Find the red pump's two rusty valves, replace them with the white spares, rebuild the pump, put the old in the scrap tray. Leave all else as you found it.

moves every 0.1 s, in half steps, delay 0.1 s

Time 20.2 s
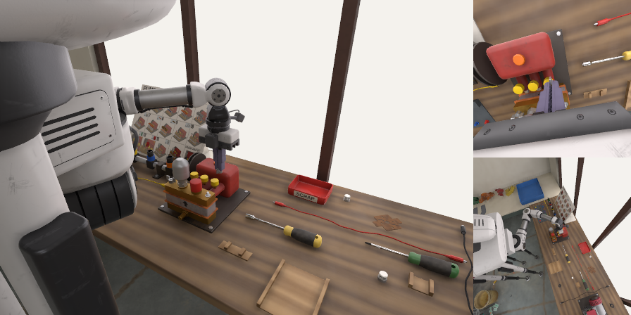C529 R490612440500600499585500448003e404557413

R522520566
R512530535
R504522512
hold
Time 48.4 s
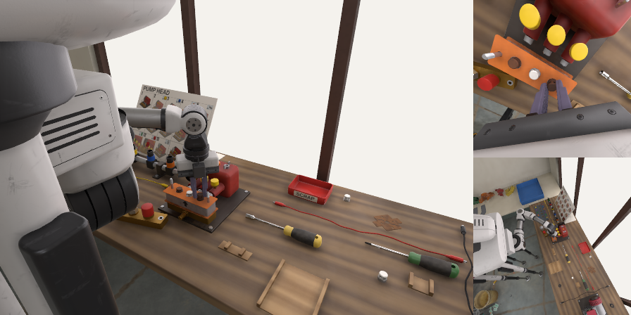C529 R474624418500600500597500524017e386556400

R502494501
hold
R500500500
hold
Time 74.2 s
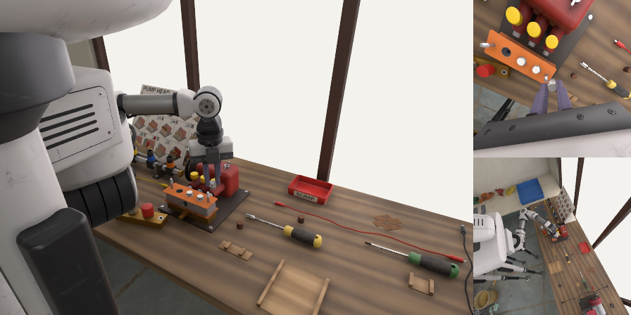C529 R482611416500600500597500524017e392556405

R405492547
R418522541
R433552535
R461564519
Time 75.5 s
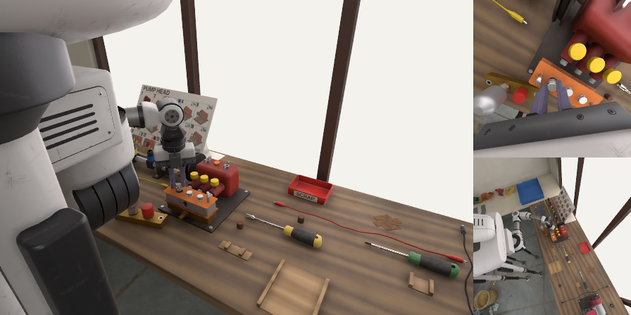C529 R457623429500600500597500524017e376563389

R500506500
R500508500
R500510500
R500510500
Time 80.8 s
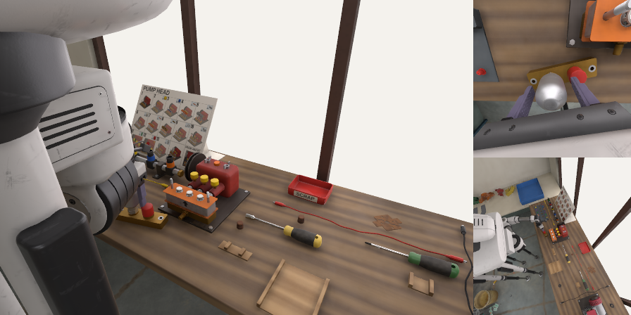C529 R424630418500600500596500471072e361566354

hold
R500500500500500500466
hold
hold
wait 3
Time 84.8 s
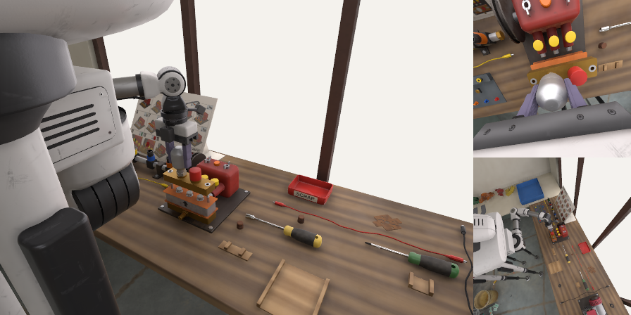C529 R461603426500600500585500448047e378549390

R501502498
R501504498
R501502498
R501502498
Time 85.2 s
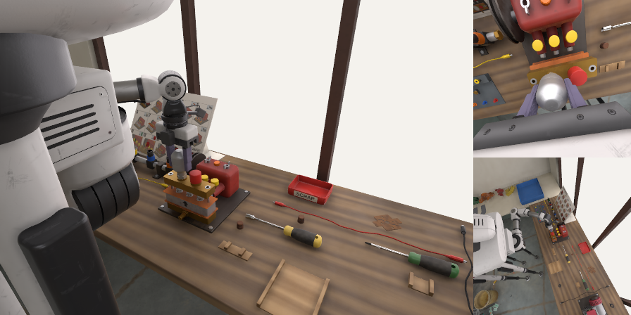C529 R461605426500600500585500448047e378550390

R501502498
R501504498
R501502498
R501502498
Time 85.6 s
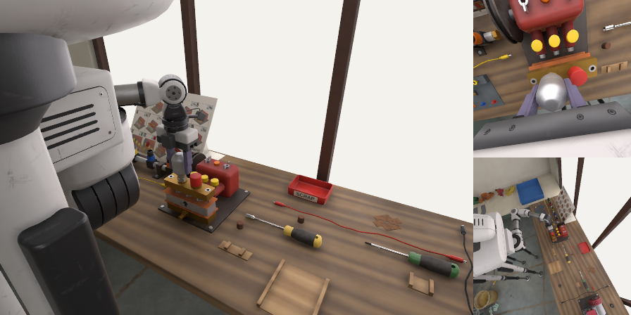C529 R461607426500600500585500448047e378551390

R500502500
R501504498
R501502498
R501502498
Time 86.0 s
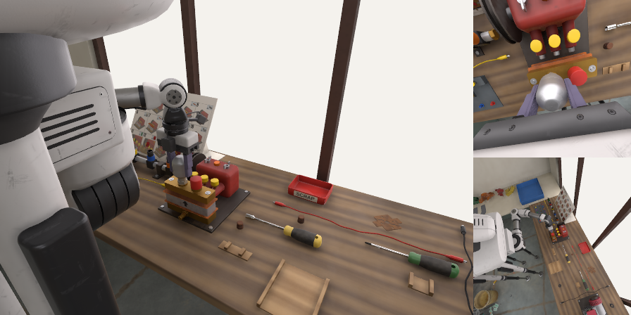C529 R461610426500600500585500448047e378552390

R500502500
R500502500
hold
hold
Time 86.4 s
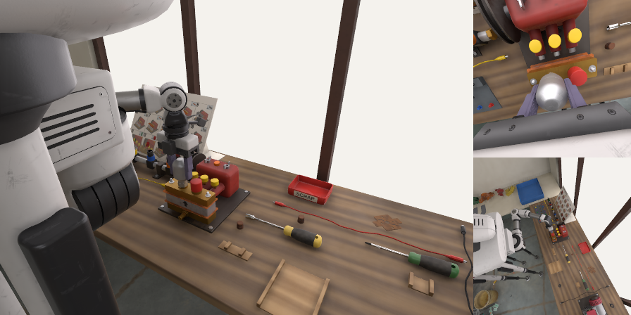C529 R461612426501600500585499448047e378553390

R500492500499500497500
hold
hold
hold
R501500498500500500511
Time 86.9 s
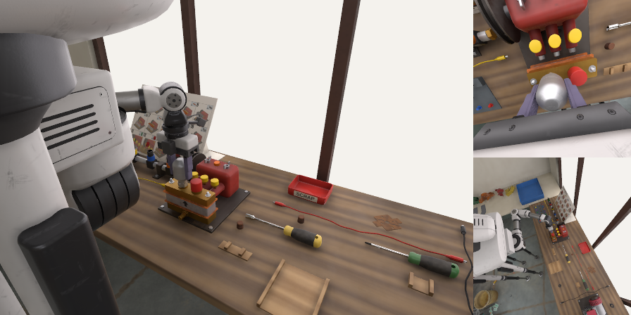C529 R461612426501600500585499448047e378554390

hold
hold
hold
hold
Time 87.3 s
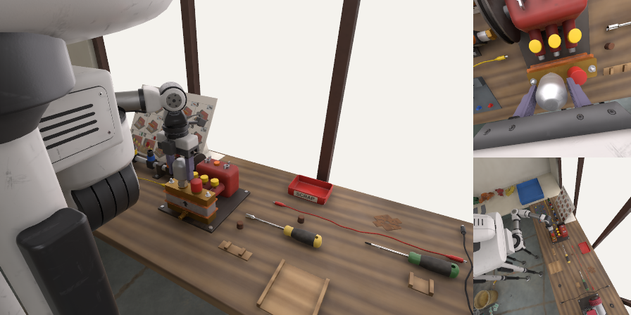C529 R461612426501600500585499448058e378554390

hold
R500496500
R500474500
R500448500501500503500
R501422503
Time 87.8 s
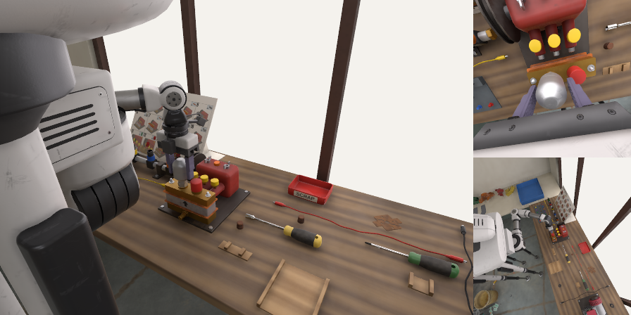C529 R461610426501600500585499448058e378553390

R504406506500500500500
R510402519
R516410532
R525442552
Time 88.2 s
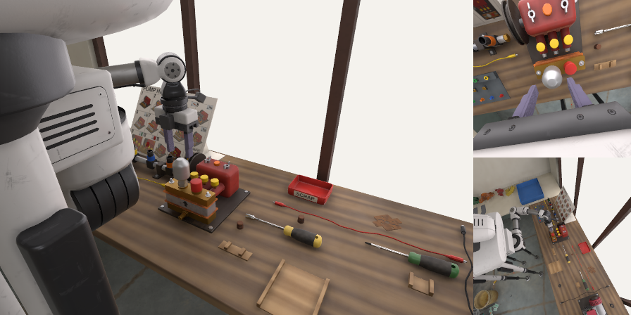C529 R462591428500600500585500448058e380543391

R535484571
R538526579
R536554574
R531568570
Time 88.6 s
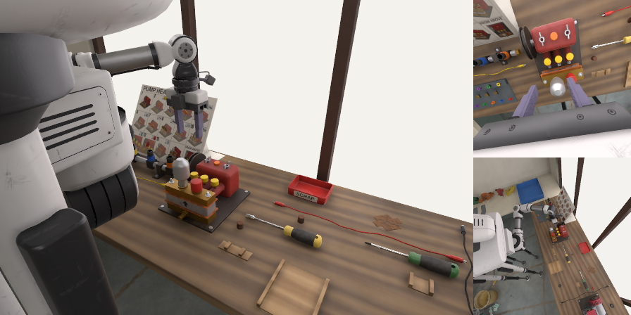C529 R469588443500600499585500448058e392542402

R530574567
R532574568
R531572565
R522564549
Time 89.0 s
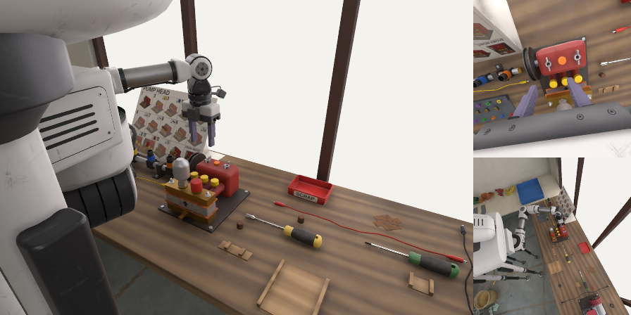C529 R476602457500600499585500448058e401549411

R513554528
R504534512
R500516504
hold
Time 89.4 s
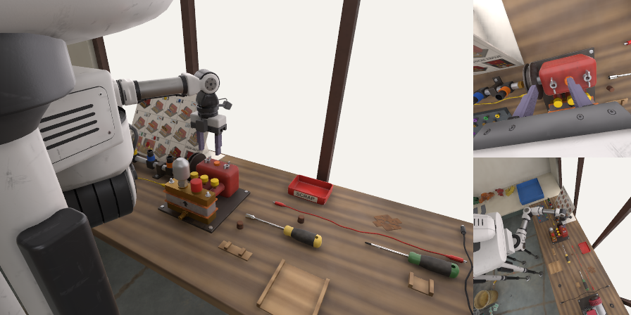C529 R478612462500600500585500448058e403553413

hold
hold
R494508489500502500460
R489516479500502500460
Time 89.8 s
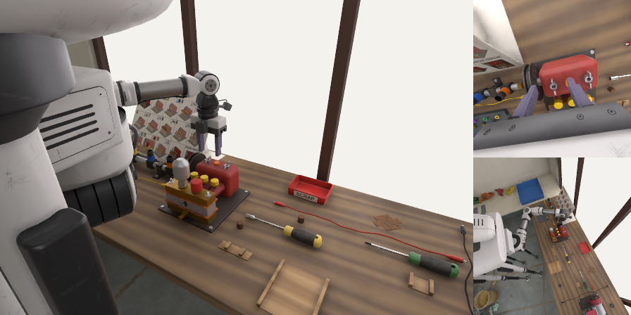C529 R478613462500600500585500447058e403553412

R489520483500500500460
R495520492500500500500
R499514497500500500469
hold
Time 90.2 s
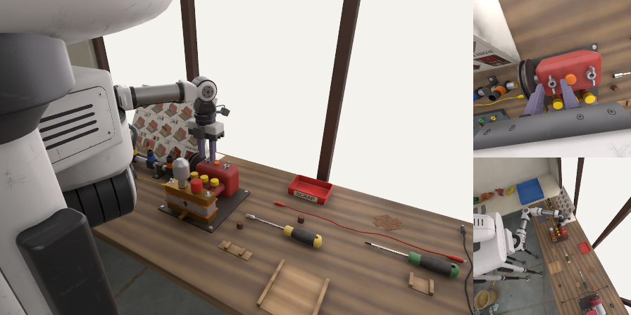C529 R477616459500600500585500447025e400555411

R500500500
hold
hold
hold
R500500500500500500484
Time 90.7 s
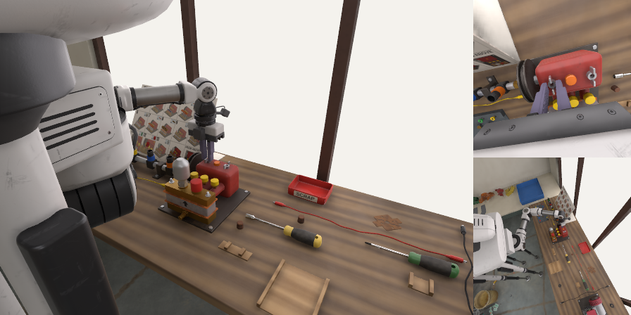C529 R477616459500600500585500447016e400555411

hold
hold
hold
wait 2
R491474495
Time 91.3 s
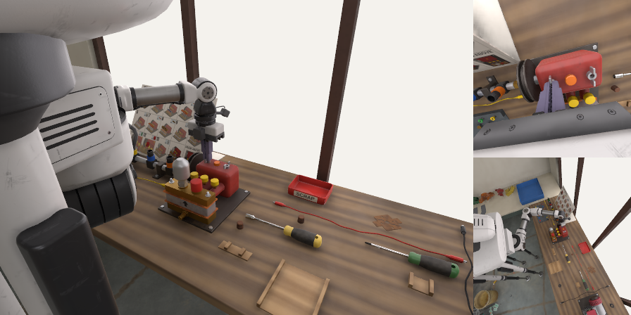C529 R477616459500600500585500447003e400555411

R480452484
R453458465
R430482448
R422498436
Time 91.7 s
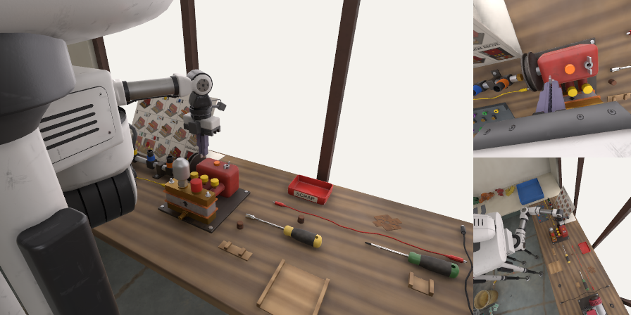C529 R470609454500600501585500447003e391551404

R426502429
R436504422497498501500
R444508421
R463520439
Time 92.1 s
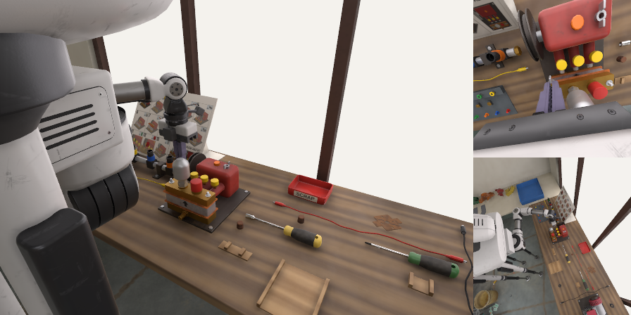C529 R455610439500600500585500448003e377551389

R479530464
R492524486
R500512496500500500500
R500504500
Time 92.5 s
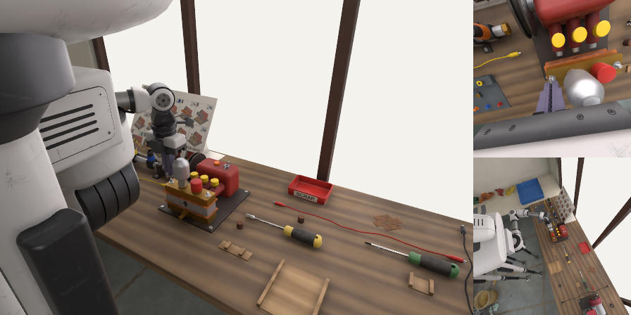C529 R451614432500600500586500448003e374553385

hold
hold
hold
R500502500
R500506500
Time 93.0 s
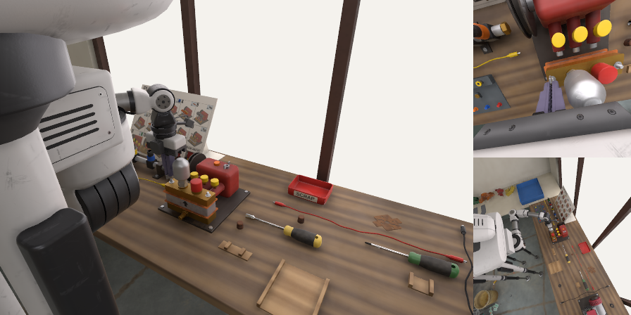C529 R451615432500600500586500448003e374554385

R500508500
R500510500
R500510500
R500510500
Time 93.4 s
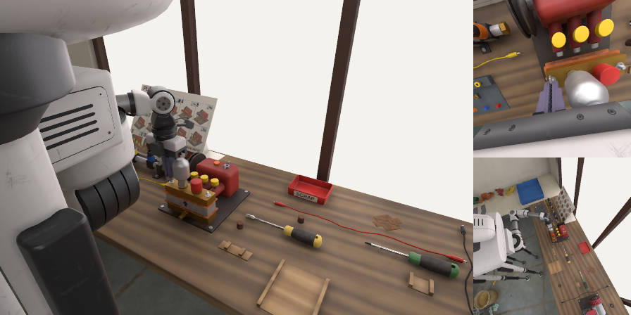C529 R451616432500600500586500448003e374555385

R500508500
hold
hold
R500500500
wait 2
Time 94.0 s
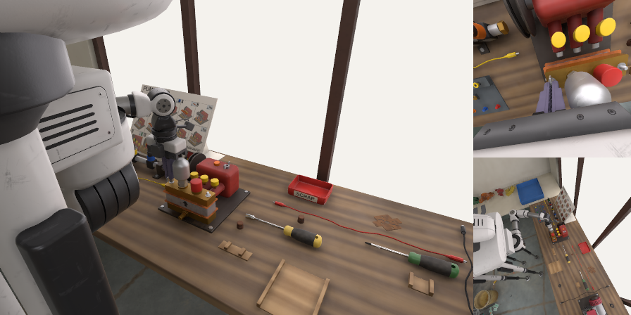C529 R451617432500600500586500448003e374555385

hold
R500500500500500500510
hold
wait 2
R497500497
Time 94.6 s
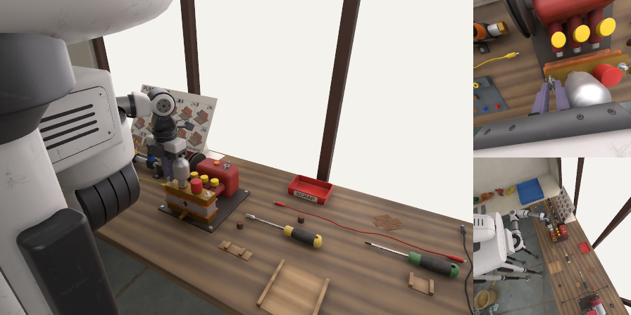C529 R451617432500600500586500448013e374555385

R492500488
R484500479500498500500
R478500472
R480500473
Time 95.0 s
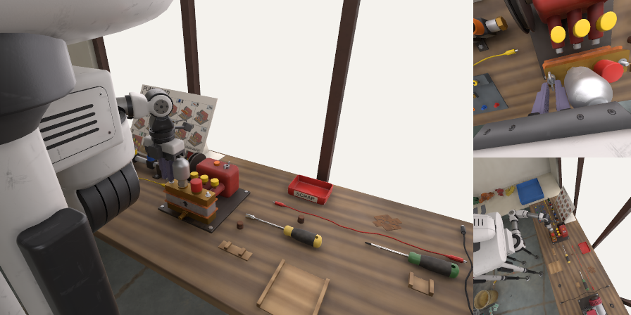C529 R449617429500600500586500449013e371555381

R491500484
hold
hold
hold
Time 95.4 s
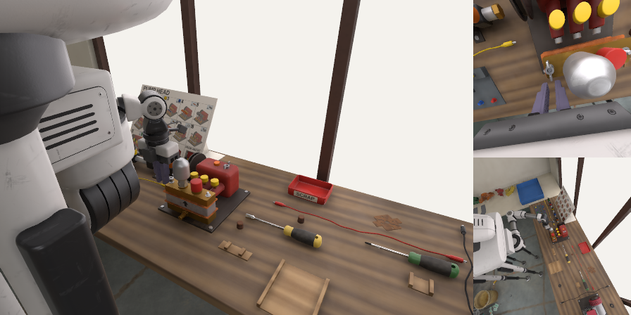C529 R447617426500600500586500449013e370555379

R500500500500500500521
hold
hold
hold
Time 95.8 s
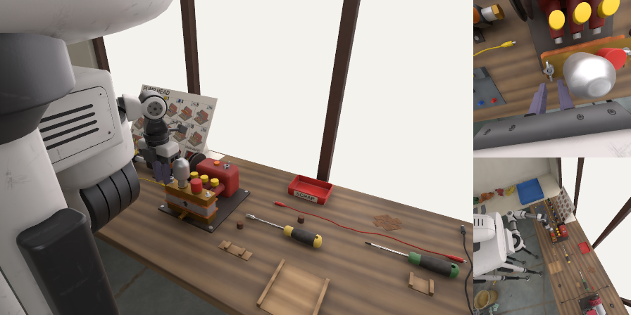C529 R447617426500600500586500449034e370555379

hold
hold
R497502503498500495500
R491508512491500484500
R489512517485500473500
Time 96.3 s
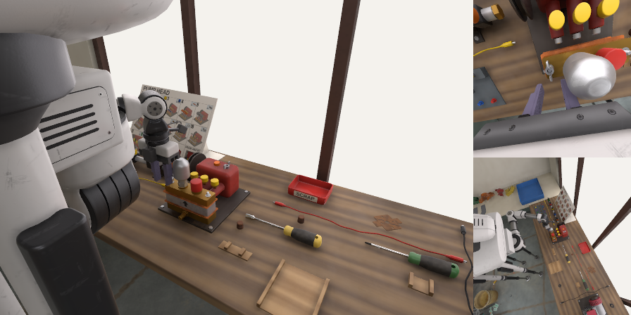C529 R447617427503600499586497449034e369557377

R492516516482500469500
R492514516484500475500
R476508523492500486500
R472504534
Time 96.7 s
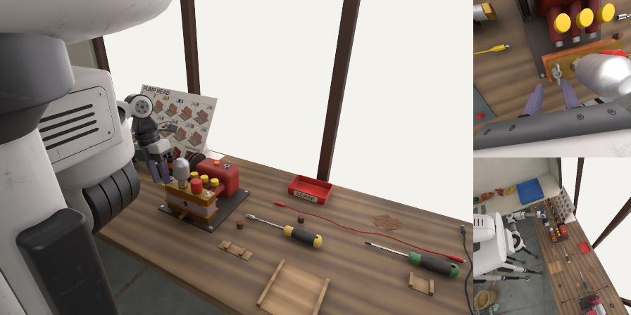C529 R445620430521597487583476450034e368564375

R489502545500498500500
R515500544
R533500538
R542500520
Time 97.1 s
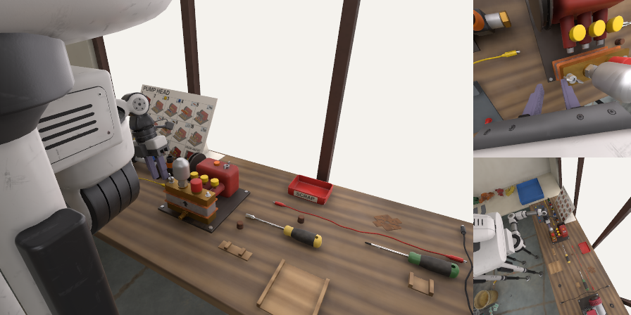C529 R443621438523596486583473451034e370565378

R543500493
R533500470
R511500455
R484500451
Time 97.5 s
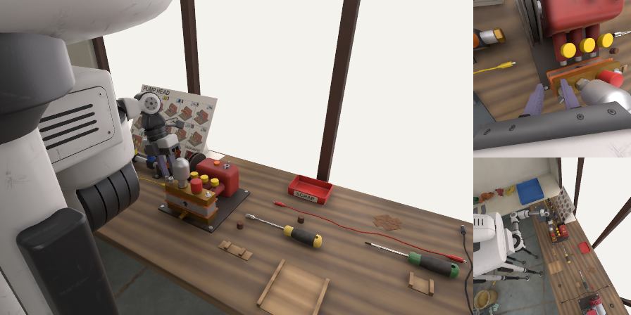C529 R451620438522597487583474451034e372565383

R464500459
R455500477
R454500508
R464500531
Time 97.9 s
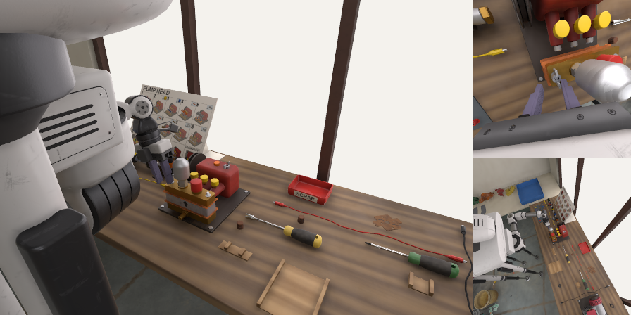C529 R446620430523596487583474451035e368565375

R489500545
R517500545
R535500537
R542500520
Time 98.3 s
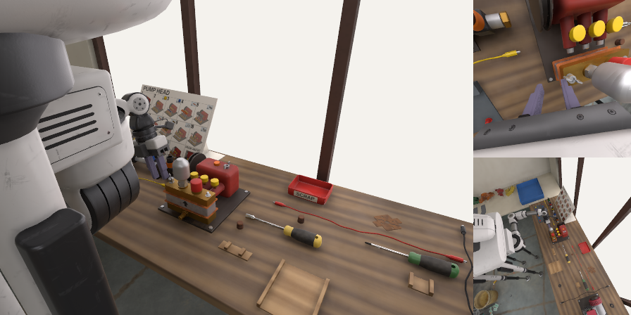C529 R444620439523596486583474451034e371565381

R542500490
R530500466
R509500454
R482500452
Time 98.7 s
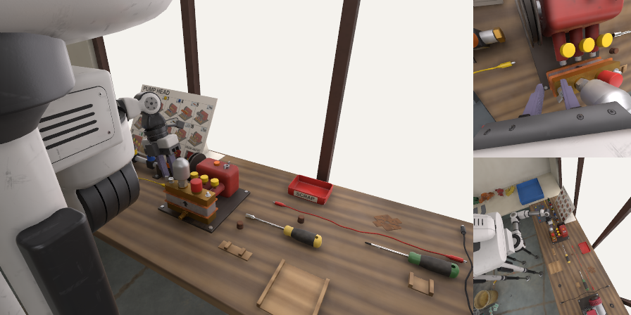C529 R451620436522597487583474451034e371565382

R464500460
R457500479
R454500508
R466502532
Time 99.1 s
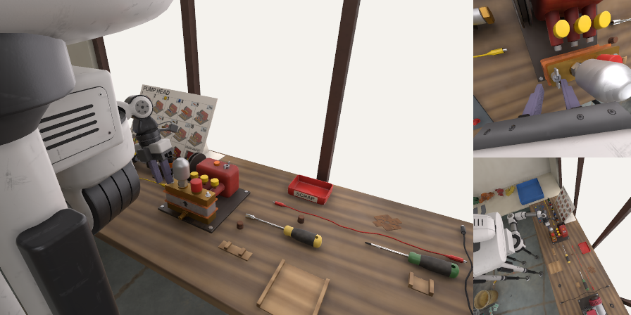C529 R445620430523596487583474451035e367565374

R491502546
R517500545
R536500535
R543500516
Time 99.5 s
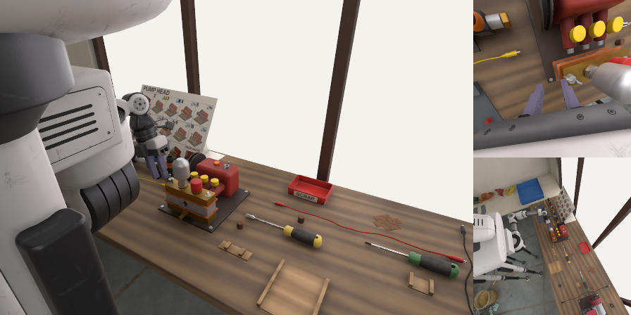C529 R444620439523596486583474451034e371565381

R540500490
R529500468
R507500453
R482500452
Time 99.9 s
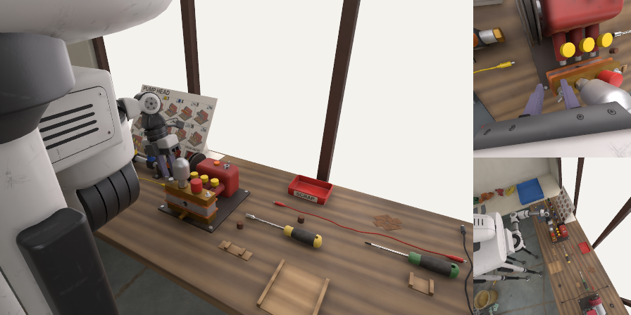C529 R451620436522597487583474451034e371565381

R463500462
R455500483
R457500511
R468500535
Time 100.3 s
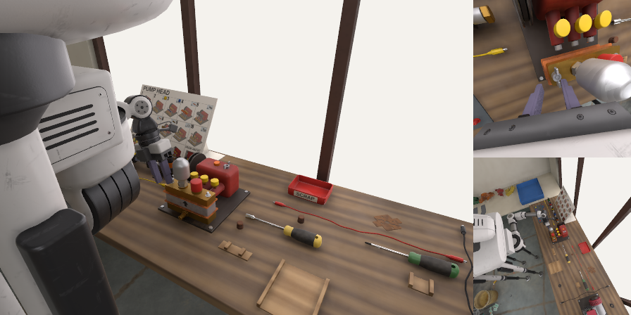C529 R445620430523596487583474451035e367565374

R492500548
R519500546
R537500533
R538502519
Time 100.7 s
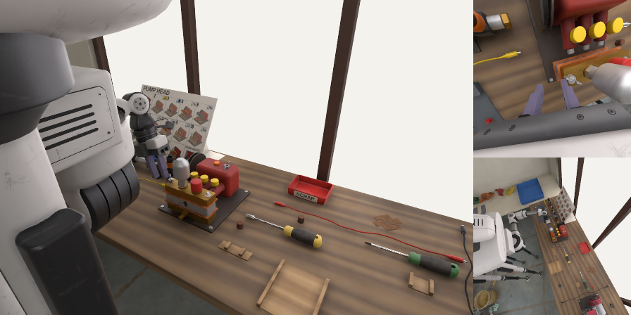C529 R444620439523596486583474451034e371565381

R523500507
R507500503
R502500501
hold
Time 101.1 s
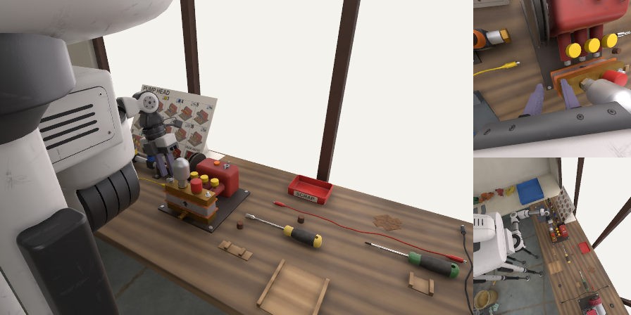C529 R448621441522597487583474451034e373565384

R507500494
R519500479
R521500463
R503500452
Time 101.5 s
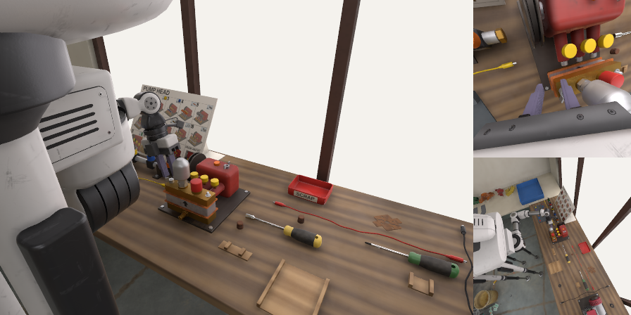C529 R451620437522597487583474451034e372565383

R480500452
R463500462
R457500484
R462500505
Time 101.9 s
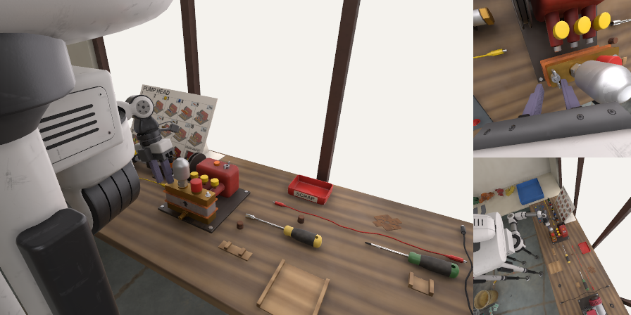C529 R446620430523596487583474451035e369565376

R466502515
R473502513
hold
R482502513502498505507
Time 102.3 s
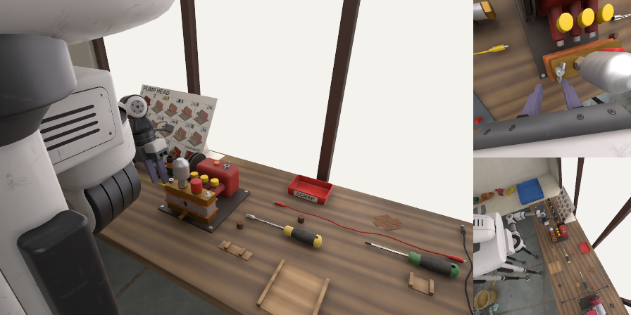C529 R444620430524596485582472450037e367565373

R484502515502496505500
hold
R484502513
hold
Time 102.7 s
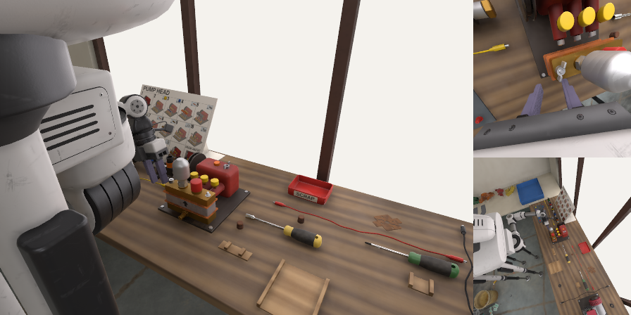C529 R443620430524596485582472450038e367565374

hold
R497496507
R506486502504496506500
R507462503510498514500
R505438504515500523500
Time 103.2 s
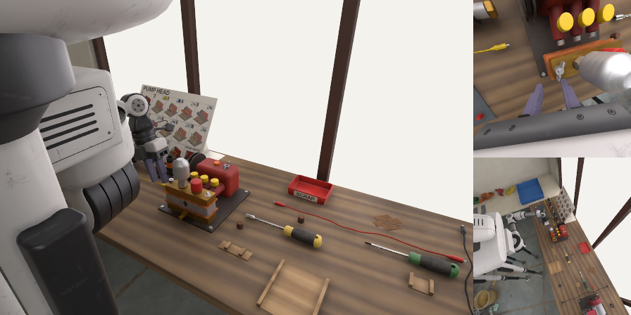C529 R444617430519598489584478450034e367561375

R509420504511500517500
R517414506
R539424517501500503500
R562444528502500505500
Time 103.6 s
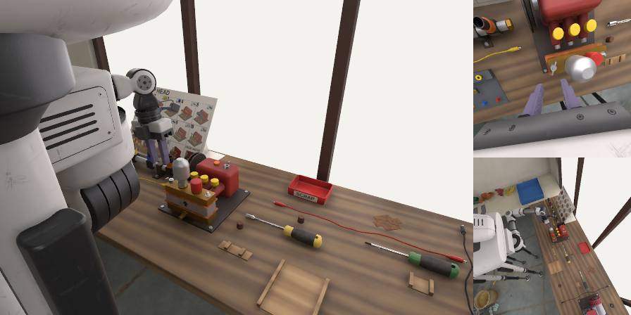C529 R447602431511599493585487450034e369552378

R582476538502500505500
R589504541504502506500
R591524541504502506500
R591530541504500506500
